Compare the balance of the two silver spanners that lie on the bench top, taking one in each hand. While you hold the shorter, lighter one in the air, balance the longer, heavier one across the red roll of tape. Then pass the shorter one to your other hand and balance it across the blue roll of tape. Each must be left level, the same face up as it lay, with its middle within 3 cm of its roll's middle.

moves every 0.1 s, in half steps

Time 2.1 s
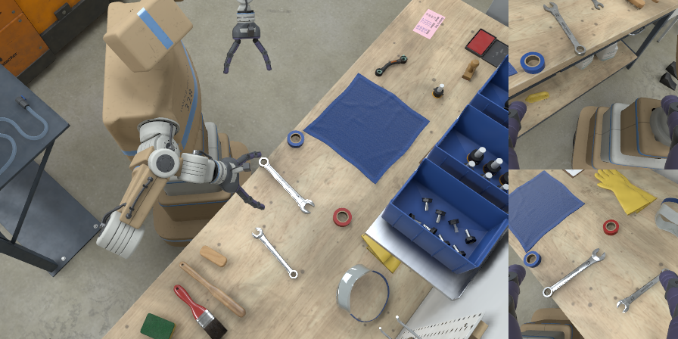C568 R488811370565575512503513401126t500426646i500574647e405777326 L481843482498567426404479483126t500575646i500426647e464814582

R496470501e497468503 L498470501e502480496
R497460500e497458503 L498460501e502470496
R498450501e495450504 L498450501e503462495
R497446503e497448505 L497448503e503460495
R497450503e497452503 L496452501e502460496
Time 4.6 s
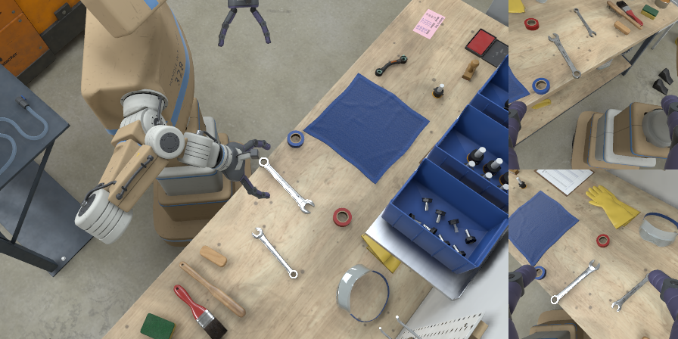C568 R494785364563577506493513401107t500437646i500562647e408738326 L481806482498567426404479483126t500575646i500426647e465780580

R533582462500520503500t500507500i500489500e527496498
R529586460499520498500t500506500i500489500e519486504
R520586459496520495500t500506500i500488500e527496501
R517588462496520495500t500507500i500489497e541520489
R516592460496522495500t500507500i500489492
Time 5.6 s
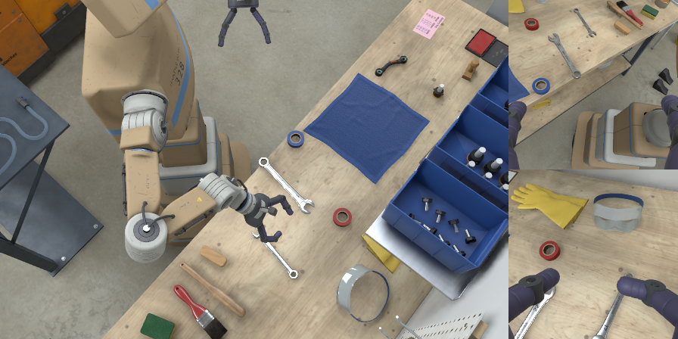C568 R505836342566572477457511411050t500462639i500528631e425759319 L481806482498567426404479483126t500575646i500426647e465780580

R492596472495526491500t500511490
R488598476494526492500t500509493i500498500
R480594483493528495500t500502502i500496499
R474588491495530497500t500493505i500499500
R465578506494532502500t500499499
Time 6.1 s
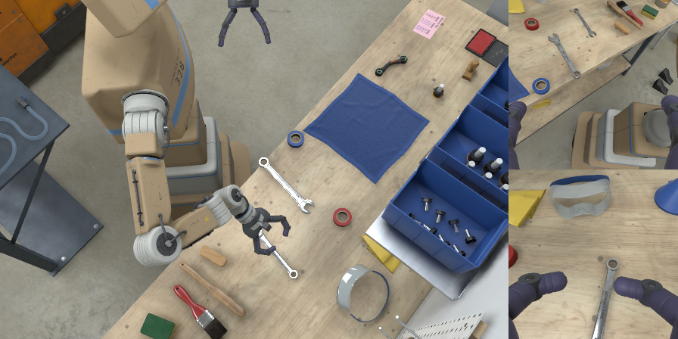C568 R500863336559568457435509425042t500467635i500526630e426784320 L481806482498567426404479483126t500575646i500426647e465780580

R460560521494532508500t500503496
R466536531493526511500
R472516532495520512500e480590538
R477508519496512508500t500502499e480560530
R490500506498504501500e493520511
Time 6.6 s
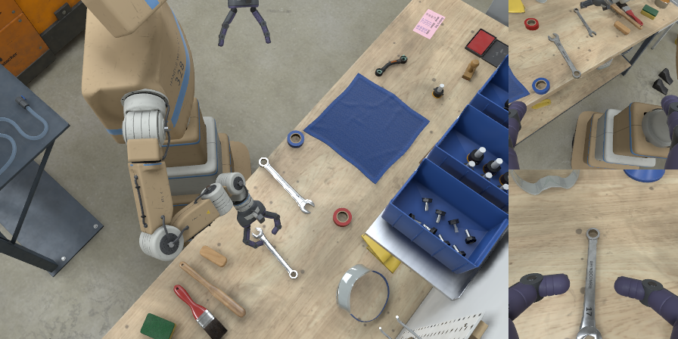C568 R493870342544570444422500438037t500472630i500526631e423807328 L481806482498567426404479483126t500575646i500426647e465780580

Re501504502
hold
hold
R498496501
hold
R500508500
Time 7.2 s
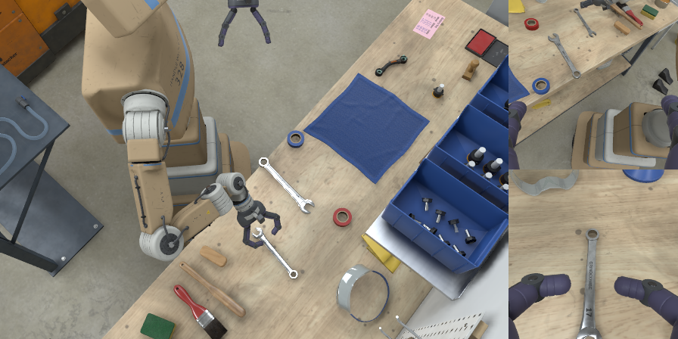C568 R493871342544571444421500438037t500473630i500526631e423807328 L481806482498567426404479483126t500575646i500426647e465780580

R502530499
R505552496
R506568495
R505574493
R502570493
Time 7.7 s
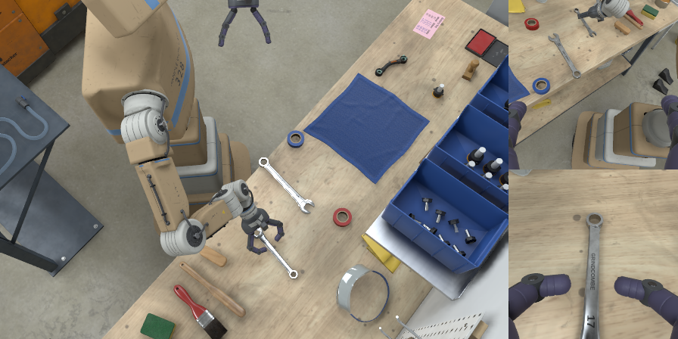C568 R495887340544570444421500438037t500473630i500526631e437804330 L481806482498567426404479483126t500575646i500426647e465780580

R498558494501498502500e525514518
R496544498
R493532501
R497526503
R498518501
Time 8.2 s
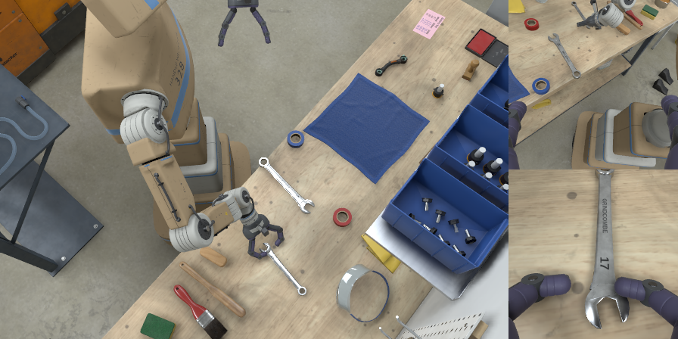C568 R495898338544570444421499438037t500473630i500526629e442807334 L481806482498567426404479483126t500575646i500426647e465780580

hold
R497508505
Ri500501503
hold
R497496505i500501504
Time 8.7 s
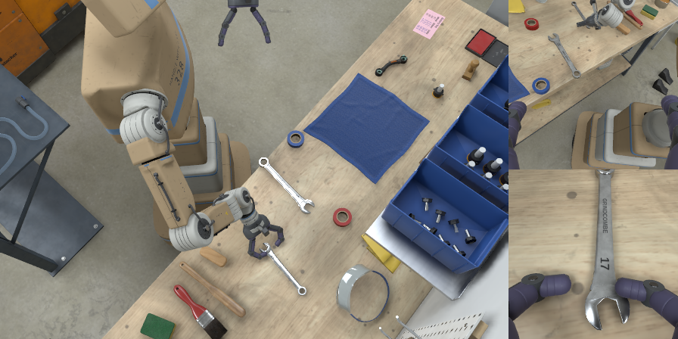C568 R495898339543570444422499438037t500473630i500527629e442807334 L481806482498567426404479483126t500575646i500426647e465780580

R497474505
R497448497i500500503
R499426490i500499500
R504420481i500499498
R510422468500498500500
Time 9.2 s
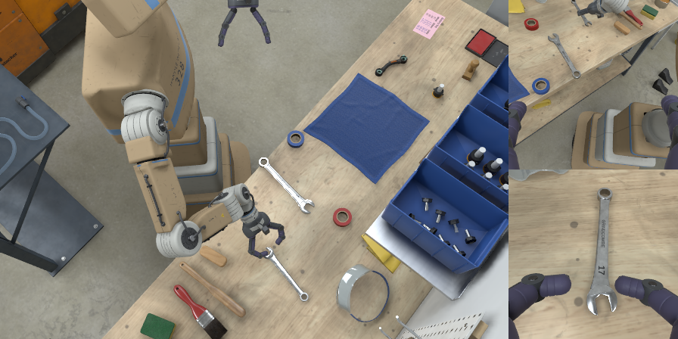C568 R496882336544571445422500437037t500473630i500527631e435802328 L481806482498567426404479483126t500575646i500426647e465780580

R512430464
R513440466
R509454474499500498500
R504476486
hold
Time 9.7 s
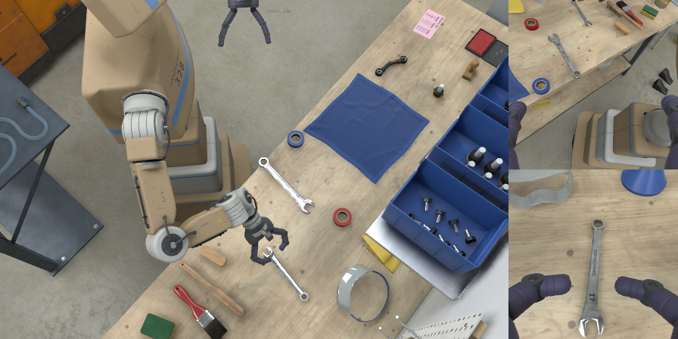C568 R498871329545571445423500436037t500473630i500526630e428800326 L481806482498567426404479483126t500575646i500426647e465780580

R498496501
hold
R502506499
R506528492500502500500
R511550483500504500500
R513564476500504500500
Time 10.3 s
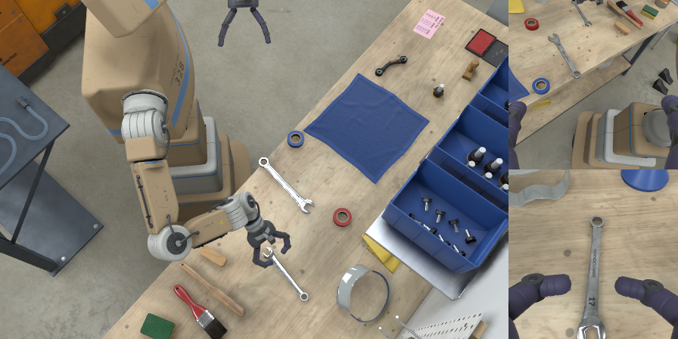C568 R500878327543571444422499438037t500473630i500526630e430800326 L481806482498567426404479483126t500575646i500426647e465780580

R515566474499502498500
R512562480500502497500
R507554486
R500544494
R497532500500500500500
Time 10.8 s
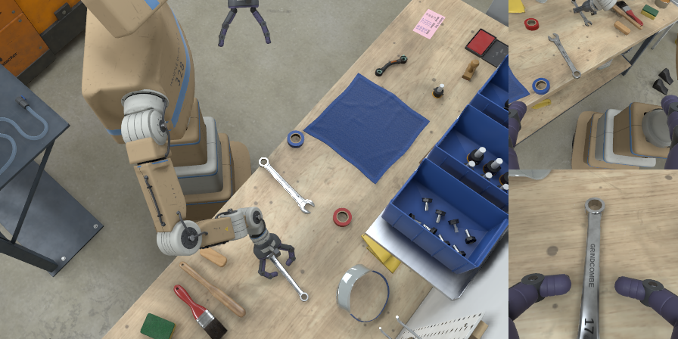C568 R503894321543571444420500440037t500473630i500526630e435806330 L481806482498567426404479483126t500575646i500426647e465780580

R498526501
R498518501
hold
R497498503
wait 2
Rt500505500i500496500
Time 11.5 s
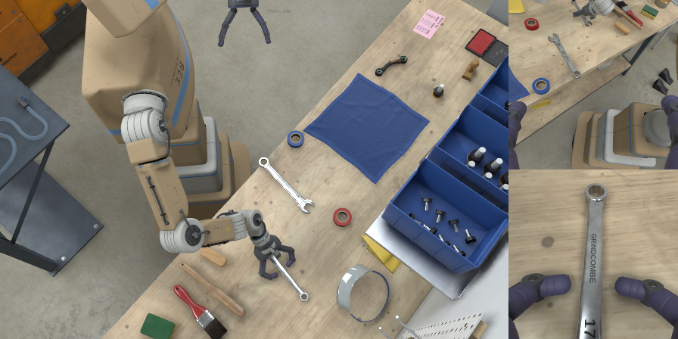C568 R503899321542571444420500440037t500473630i500526630e436809332 L481806482498567426404479483126t500575646i500426647e465780580

hold
Ri500495500
Rt500502500i500496500
Ri500496501
Rt500502501i500496501
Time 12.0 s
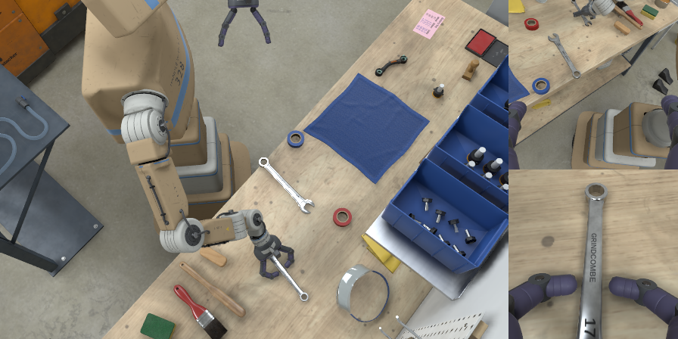C568 R503899321542571444420500440026t500478630i500521630e436809332 L481806482498567426404479483126t500575646i500426647e465780580

Rt500503501i500496501
Rt500504500i500495500
Rt500504500i500495500
Rt500503500i500495500
Rt500503500i500495500
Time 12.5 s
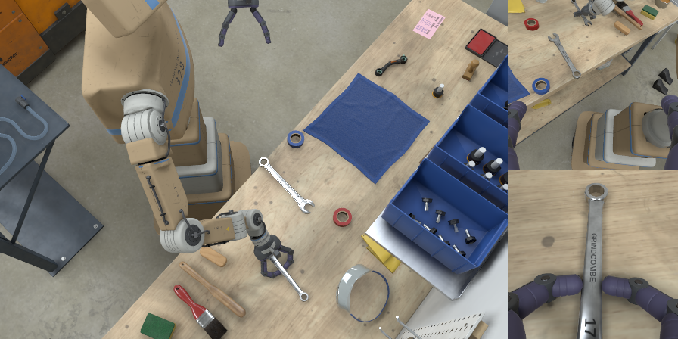C568 R503899321542571444420500440015t500483630i500514631e436809332 L481806482498567426404479483126t500575646i500426647e465780580

Rt500503500i500499500
Rt500503498i500492496
Rt500509494i500484490
Rt500513491i500477484
Rt500512492i500480486
R498494501t500513491i500478484
R498484501
R497474500t500510493i500482488
